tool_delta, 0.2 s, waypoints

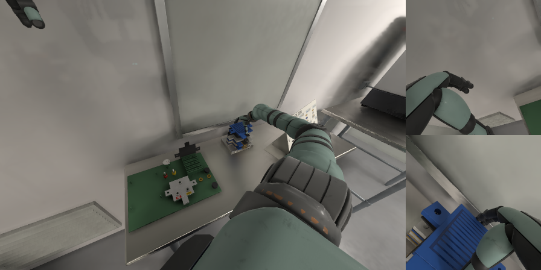R 241 536 680, -4 100 2, -41 -3 91, 81, tips 12 -20 99, 18 92 102, 3 92 105. L -257 3 270, 0 100 0, 72 0 -70, 81, tips 13 10 103, 18 -89 104, 3 -90 105. Base. Head -46 41. Camera 692, 0 66 75, 100 0 0

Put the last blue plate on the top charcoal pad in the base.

R500500502501500503500t500524506i498476504m500484501 L502499500500500500500 B500500500
